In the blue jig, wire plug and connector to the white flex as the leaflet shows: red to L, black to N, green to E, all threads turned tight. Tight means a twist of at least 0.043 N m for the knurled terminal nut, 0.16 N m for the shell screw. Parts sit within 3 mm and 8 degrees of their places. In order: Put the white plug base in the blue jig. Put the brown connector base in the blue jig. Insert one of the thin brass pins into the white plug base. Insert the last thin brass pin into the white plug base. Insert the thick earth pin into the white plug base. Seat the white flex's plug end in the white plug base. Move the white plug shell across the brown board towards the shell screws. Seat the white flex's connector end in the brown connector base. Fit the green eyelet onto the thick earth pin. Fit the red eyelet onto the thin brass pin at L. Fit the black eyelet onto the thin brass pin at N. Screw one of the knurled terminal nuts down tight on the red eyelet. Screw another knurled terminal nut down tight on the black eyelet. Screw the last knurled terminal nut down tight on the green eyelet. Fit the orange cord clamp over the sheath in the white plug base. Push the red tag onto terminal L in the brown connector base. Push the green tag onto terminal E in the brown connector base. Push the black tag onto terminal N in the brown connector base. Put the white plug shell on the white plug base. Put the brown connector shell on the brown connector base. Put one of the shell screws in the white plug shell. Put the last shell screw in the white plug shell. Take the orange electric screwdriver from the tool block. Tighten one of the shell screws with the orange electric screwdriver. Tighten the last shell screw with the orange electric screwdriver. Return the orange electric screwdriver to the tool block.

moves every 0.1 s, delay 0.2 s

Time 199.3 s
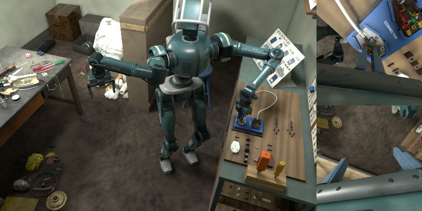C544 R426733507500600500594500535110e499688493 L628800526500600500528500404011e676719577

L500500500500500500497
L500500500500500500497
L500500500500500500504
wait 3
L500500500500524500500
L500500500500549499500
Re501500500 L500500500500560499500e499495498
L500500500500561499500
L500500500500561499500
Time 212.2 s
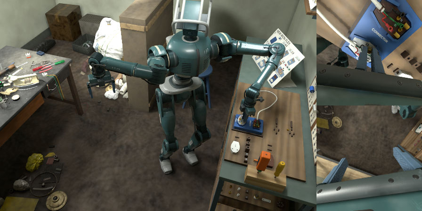C544 R426733507500600500594500535110e499688493 L634800524500600501492501400011e675710576

L500499500500558499500e499497499
L500500499500558499500e500504500
L500499499500558499500
L501500500500558500500
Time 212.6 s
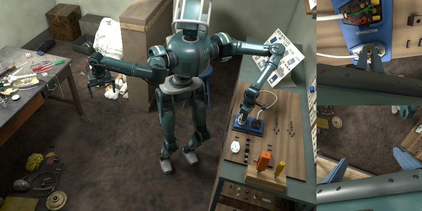C544 R426733507500600500594500535110e499689493 L634800524501600500420501440011e675711576

L500500500500558500500
L500500500500559499500
L500499500500559499500e500497500
L500499500501559500500
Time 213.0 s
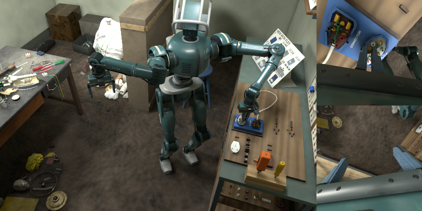C544 R426733507500600500594500535110e499689493 L634800524501600500402501520011e675712577

L500500500501558499500
L500500500500558499500e499496499
L500500500500559500500
L500500500501559500500
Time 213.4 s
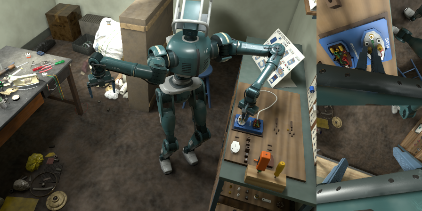C544 R426733507500600500594500535110e499688493 L634800524501600500451501587011e675711577

L500500500501558499500
L499500500500558499500e498497497
L499500500500559499500
L500500500500559499500e502506503
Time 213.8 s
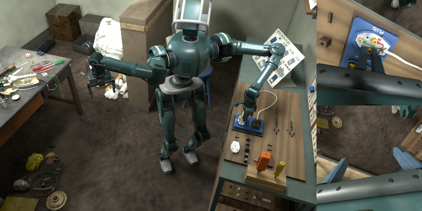C544 R426733507500600500594500535110e499688493 L634800524500600500543500590011e675710576

L500500500501558500500
L500500500501558500500
L500500500500559499500
L500500500500555499500
